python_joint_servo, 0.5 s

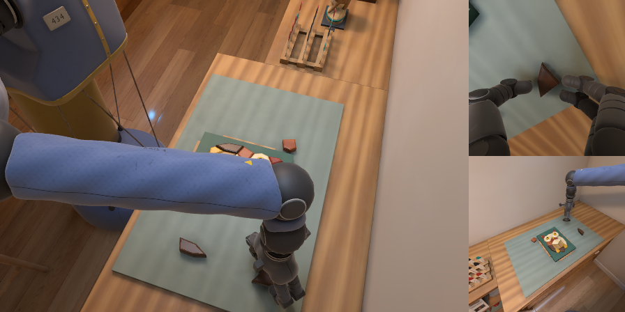R joints 106 32 -119 71 -75 19 159, 941 -328 47, -1 0 -100, 86 -51 -1, 47, tips 0 -36 159, 15 34 160, -15 34 160. Torso joints 609. Base. Camera 980 -578 893, -26 49 -83, 88 47 0
arm.servo_j([1.852, 0.551, -2.072, 1.238, -1.316, 0.340, 2.771])
arm.gripper.move(0.047)
arm.move_thumb(0.000, -0.036, 0.159)
arm.move_index(0.015, 0.034, 0.160)
arm.move_middle(-0.015, 0.034, 0.160)
torso.move(0.609)
base.move(0.000, 0.000, 0.000)

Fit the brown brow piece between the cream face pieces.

arm.servo_j([1.840, 0.555, -2.071, 1.243, -1.307, 0.329, 2.770])
arm.gripper.move(0.040)
arm.move_thumb(0.000, -0.030, 0.157)
arm.move_index(0.015, 0.029, 0.158)
arm.move_middle(-0.015, 0.028, 0.159)
